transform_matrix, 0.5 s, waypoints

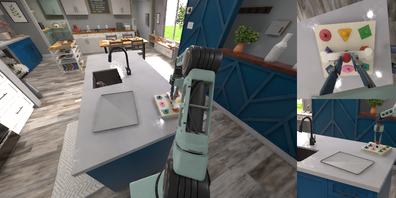R 561 -258 110, 0 0 -100, -99 -12 0, 33. Base. Head -16 41. Camera 1 112 630, 73 -20 -65, -27 -96 0
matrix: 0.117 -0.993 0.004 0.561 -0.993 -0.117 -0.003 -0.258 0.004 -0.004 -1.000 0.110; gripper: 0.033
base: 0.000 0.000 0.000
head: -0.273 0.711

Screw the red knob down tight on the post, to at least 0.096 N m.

matrix: -0.838 -0.546 0.004 0.561 -0.546 0.838 -0.002 -0.258 -0.002 -0.004 -1.000 0.110; gripper: 0.031
